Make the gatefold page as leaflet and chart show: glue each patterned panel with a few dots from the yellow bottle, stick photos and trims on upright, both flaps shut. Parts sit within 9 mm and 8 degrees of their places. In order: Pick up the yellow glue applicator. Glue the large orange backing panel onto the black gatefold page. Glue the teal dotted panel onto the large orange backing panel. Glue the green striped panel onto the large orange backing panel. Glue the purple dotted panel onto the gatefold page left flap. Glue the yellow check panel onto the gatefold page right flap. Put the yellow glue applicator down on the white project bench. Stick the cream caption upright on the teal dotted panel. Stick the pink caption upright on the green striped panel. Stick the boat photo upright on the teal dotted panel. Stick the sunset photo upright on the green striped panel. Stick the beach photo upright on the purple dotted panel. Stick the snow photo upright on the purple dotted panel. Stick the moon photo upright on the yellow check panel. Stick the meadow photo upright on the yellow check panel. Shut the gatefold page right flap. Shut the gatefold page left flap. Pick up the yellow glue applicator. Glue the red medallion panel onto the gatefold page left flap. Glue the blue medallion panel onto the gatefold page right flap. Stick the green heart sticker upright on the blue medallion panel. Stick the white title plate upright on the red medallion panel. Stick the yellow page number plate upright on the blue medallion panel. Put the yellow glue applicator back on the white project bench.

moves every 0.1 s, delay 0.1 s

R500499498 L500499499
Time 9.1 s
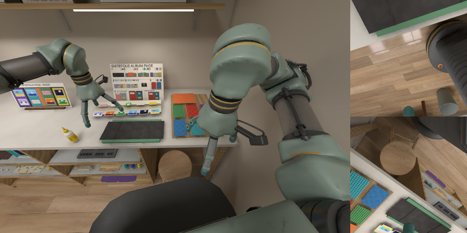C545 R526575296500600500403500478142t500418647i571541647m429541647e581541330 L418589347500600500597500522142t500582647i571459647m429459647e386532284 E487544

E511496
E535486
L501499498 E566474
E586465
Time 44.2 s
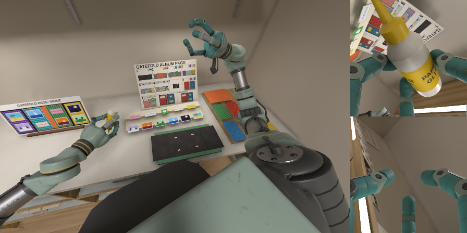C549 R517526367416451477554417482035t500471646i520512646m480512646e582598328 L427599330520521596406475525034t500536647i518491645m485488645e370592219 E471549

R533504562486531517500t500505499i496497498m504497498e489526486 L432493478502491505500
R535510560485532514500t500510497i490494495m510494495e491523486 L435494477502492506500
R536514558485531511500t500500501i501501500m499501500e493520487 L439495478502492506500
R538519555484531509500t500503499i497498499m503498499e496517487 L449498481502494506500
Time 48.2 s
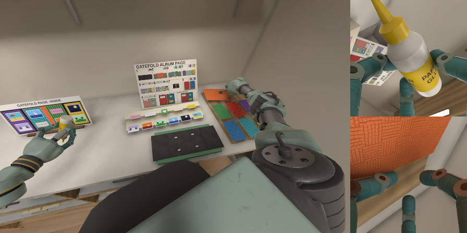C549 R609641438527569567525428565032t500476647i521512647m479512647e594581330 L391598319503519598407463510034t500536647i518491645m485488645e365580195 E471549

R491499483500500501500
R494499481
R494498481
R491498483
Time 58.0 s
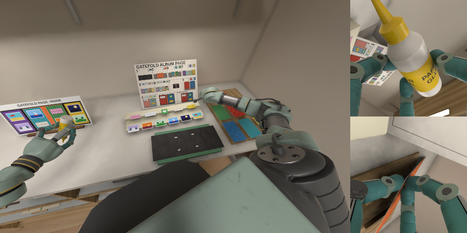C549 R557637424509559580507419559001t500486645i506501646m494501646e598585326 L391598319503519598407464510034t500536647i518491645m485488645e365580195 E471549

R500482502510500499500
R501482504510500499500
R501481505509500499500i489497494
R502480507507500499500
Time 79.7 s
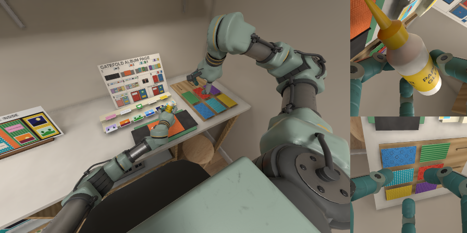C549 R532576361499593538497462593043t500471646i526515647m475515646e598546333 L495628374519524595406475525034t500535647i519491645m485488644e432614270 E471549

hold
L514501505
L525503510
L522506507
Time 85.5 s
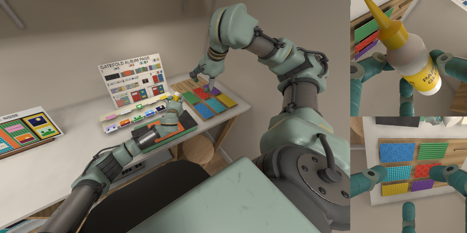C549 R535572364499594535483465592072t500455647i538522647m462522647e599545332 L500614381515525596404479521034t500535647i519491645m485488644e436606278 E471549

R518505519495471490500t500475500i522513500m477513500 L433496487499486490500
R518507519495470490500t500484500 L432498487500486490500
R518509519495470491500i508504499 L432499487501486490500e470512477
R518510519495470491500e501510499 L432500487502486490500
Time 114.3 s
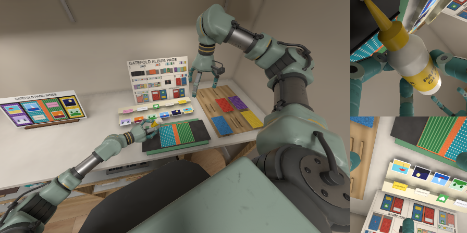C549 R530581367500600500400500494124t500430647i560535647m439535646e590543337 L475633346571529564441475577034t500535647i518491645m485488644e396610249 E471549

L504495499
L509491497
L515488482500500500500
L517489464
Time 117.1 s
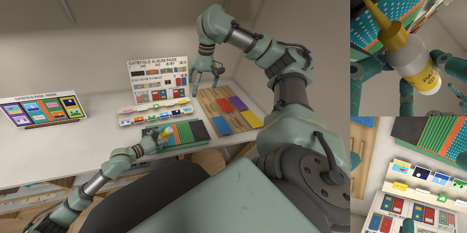C549 R530581367500600500400500494124t500430647i560535647m439535646e590543338 L490631329571529564441475577034t500535647i519491645m485488644e404623237 E471549

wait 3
L500499498
hold
L500499498
hold
hold
Le496496505
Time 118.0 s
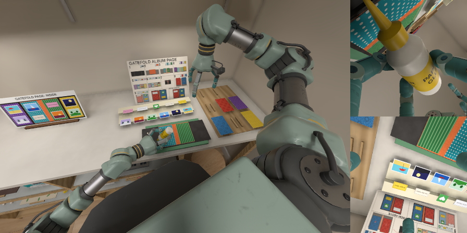C549 R530581367500600500400500494124t500430647i560535647m439535646e590543338 L490631329571529564441476577034t500535647i519491645m485488644e404623237 E471549

Le489488511
Le482480516
L500498499e480475519
Le482475518
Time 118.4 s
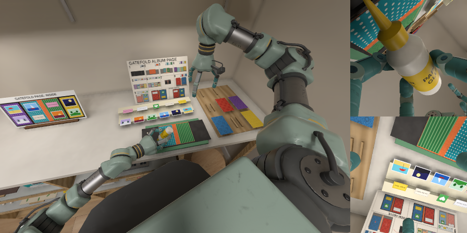C549 R530580367500600500400500494124t500430647i560535647m439535646e590543338 L490631329571529564441475577034t500535647i519491645m485488644e399618241 E471549

Le485476517
Le487478516
L499497504e490477520
L498495522e496475530
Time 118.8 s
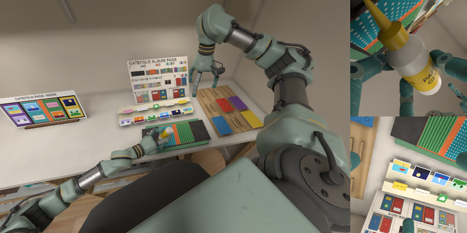C549 R530581367500600500400500494124t500430647i560535647m439535646e590543338 L490631329571529564441476577034t500535647i519491645m485488644e394610247 E471549

L496494540e503470540
L491497550
L486502546
L484506527
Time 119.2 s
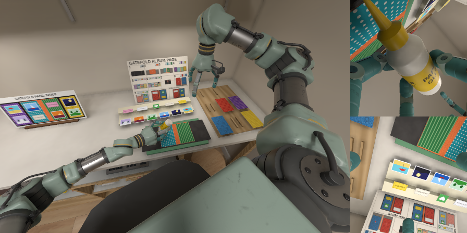C549 R530581367500600500400500494124t500430647i560535647m439535646e590543337 L487631347571529564441476577034t500535647i519491645m485488644e395599260 E471549

L486507508
L491505498
hold
hold
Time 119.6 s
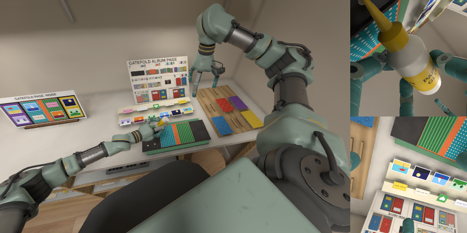C549 R530580367500600500400500494124t500430647i560535647m439535646e590543338 L484633348571529564441475577034t500535647i518491645m485488645e395596262 E471549

L501498499
L505494500
L514491501
L534489505
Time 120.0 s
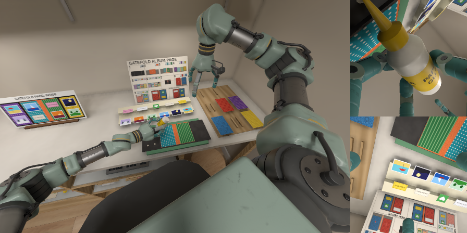C549 R530580367500600500400500494124t500430647i560535647m439535646e590543337 L486632348571530564441475577034t500535647i519491645m485488644e395597262 E471549

L551490509
L560492511
L558496511
L556498510
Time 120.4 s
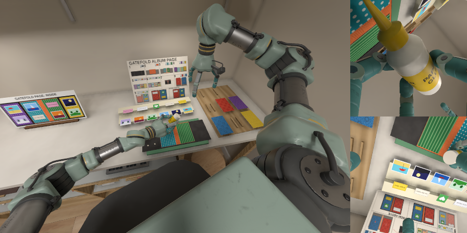C549 R530580367500600500400500494124t500430647i560535647m439535646e590543337 L505630353571529564441475577034t500535647i519491645m485488644e410602269 E471549

L555498510
L555497510
L555498510
L555498509e556505513
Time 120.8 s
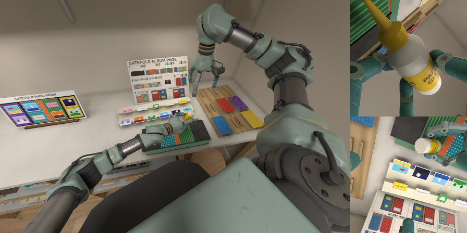C549 R530580367500600500400500494124t500430647i560535647m439535646e590543337 L526630357571529564441476577034t500535647i519491645m485488644e428606275 E471549

L554499509
L552501509
L543503507
L522507502e526494505
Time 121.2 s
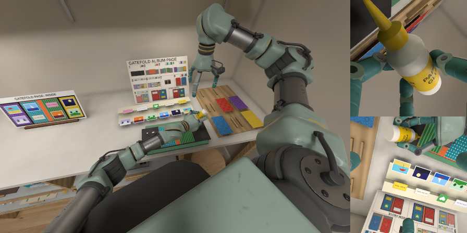C549 R530580367500600500400500494124t500430647i560535647m439535646e589543337 L544630361571529564441476577034t500535647i519491645m485488644e448606279 E471549

L502508498
L493505497
L495501497
hold
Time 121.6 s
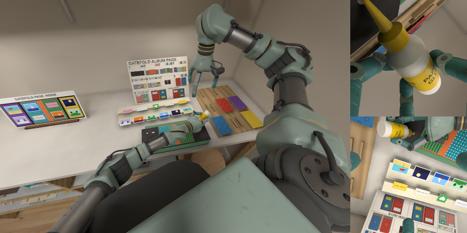C549 R530581367500600500400500494124t500430647i560535647m439535646e589543338 L545633361571529564441475577034t500535647i518491644m485488645e449607279 E471549

L501498499
L505494500
L509490495
L514488478
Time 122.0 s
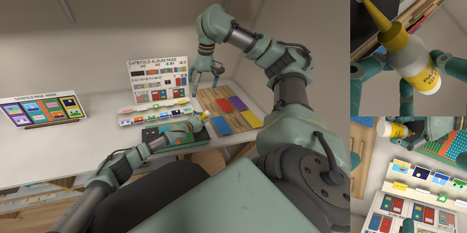C549 R530581367500600500400500494124t500430647i560535647m439535646e589543337 L546632361571529564441475577034t500535647i519491645m485488644e450606279 E471549

L515490465
L511493471
L504496486
hold
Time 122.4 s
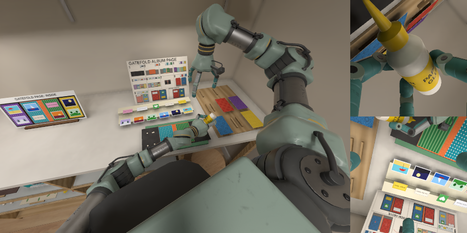C549 R530580367500600500400500494124t500430647i560535647m439535646e589543338 L551630352571529564441475577034t500535647i519491645m485488644e451612274 E471549

L500498499
hold
Le499494505
Le497490509
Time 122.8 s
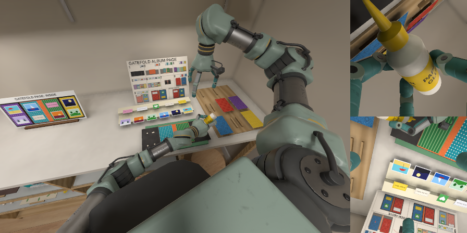C549 R530581367500600500400500494124t500430647i560535647m439535646e589543337 L551630352571529564441476577034t500535647i519491645m485488644e450612274 E471549

Le495486512
Le495485512
L499499497e495486511
L501500483e494498501
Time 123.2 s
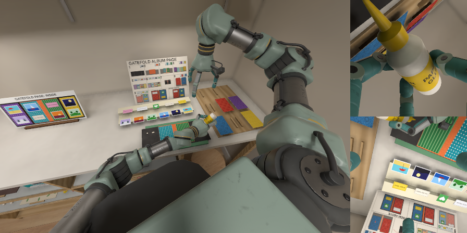C549 R530581367500600500400500494124t500430647i560535647m439535646e589543337 L551630352571529564441475577034t500535647i519491645m485488644e448607278 E471549

L502503464
L498506463
L493509476
L492506491
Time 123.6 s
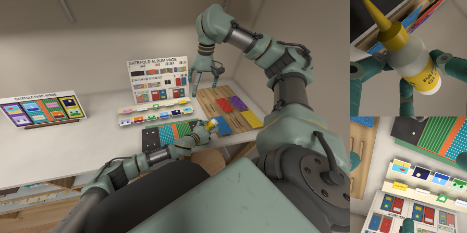C549 R530581367500600500400500494124t500430647i560535647m439535646e589543338 L550632342571529564441475577034t500535647i519491645m485488644e445613273 E471549

hold
hold
hold
L502496500
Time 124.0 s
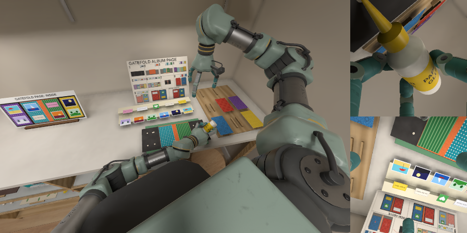C549 R530581367500600500400500494124t500430647i560535647m439535646e589543337 L549633341571529564441475577034t500535647i518491645m485488645e444613272 E471549

L506492500
L511491501
L514493501
L508499500
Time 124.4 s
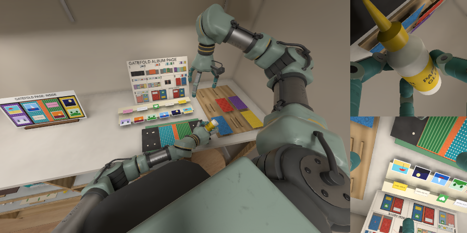C549 R530581367500600500400500494124t500430647i560535647m439535646e589543338 L553631342571529564441475577034t500535647i519491645m485488644e447612274 E471549

L498505498
L493506497
hold
hold
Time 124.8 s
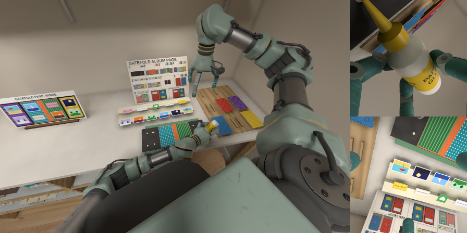C549 R530581367500600500400500494124t500430647i560535647m439535646e589543338 L552633342571529564441475577034t500535647i519491645m485488645e447613273 E471549

hold
L503496499
L506492502t500476491i497510497m505518493
L506489516
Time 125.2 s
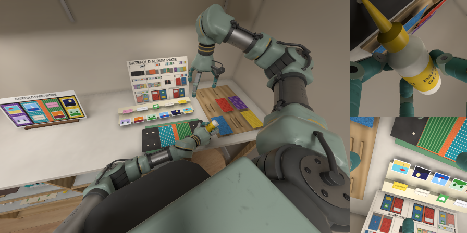C549 R530581367500600500400500494124t500430647i560535647m439535646e589543338 L553633342571529564441475577034t500535647i519491645m485488644e448613273 E471549

L502489535
L494493548
L487499550
L483505535e504476517
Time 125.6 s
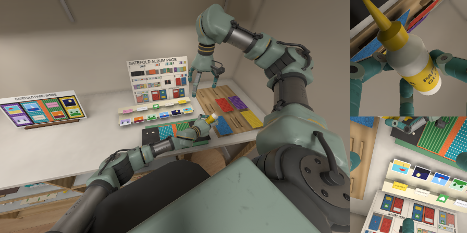C549 R530581367500600500400500494124t500430647i560535647m439535646e589543337 L552631357571529564441476577034t500535647i519491645m485488644e451603281 E471549

L483507515
L489505500
hold
hold
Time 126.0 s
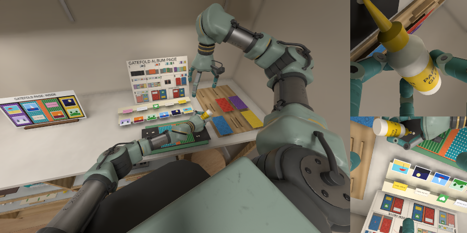C549 R530580367500600500400500494124t500430647i560535647m439535646e589543337 L548633361571529564441475577034t500535647i518491645m485488644e450601283 E471549

hold
L503489500
L507475501
L507464500
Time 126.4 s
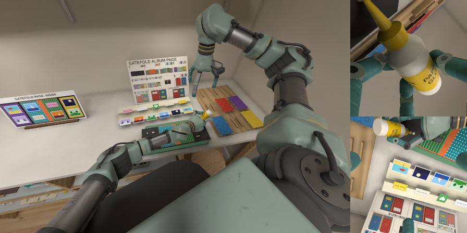C549 R530580367500600500400500494124t500430647i560535647m439535646e589543337 L549628362571529564441475577034t500535647i519491645m485488644e450598284 E471549

L504463499
L500473498
L499485498
hold
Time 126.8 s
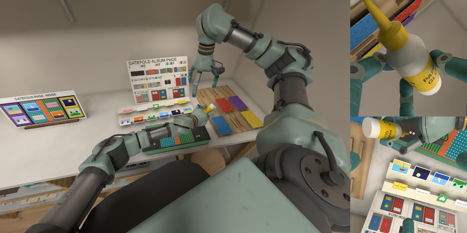C549 R530580367500600500400500494124t500430647i560535647m439535646e589543337 L550620362571529564441475577034t500535647i519491645m485488644e448592287 E471549

hold
hold
R501488506504509504500t500503500m502500500 L490487496500499500500
R503478514508518508500t500507501i493496501m510495502 L478477492500498501500
R505469521511527513500t500503500i498499499m504498500 L458473487498495502500
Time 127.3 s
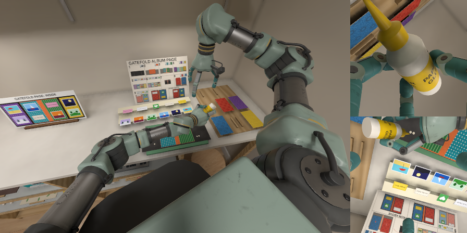C549 R530577369496600504400496503120t500432647i559534647m441534647e591542336 L546617361570530565440475576034t500535647i519491645m485488644e444591288 E471549

R507468523511531515500t500505501i494496501m508495501 L443478481497492502500
R509469524510534518500t500513501i484491501m517490501 L432484478497490502500
R511471524509535519500t500499500i498498500m501499500 L428487477497489502500
R513474524508534520500i505503499m493504499 L428491477497489502500
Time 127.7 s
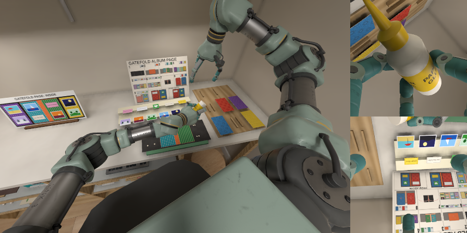C549 R532568378483597519410477536097t500441648i549528648m453527648e597541333 L527611355563534570434476571034t500535647i519491645m485488644e423589284 E471549

R516476524506534521500 L428492477498489502500
R518478523504533522500t500497499m493504499 L428494477498488502500
R519480523502533522500i502501499 L427494477499488502500
R520482522501533522500 L427495477499488501500
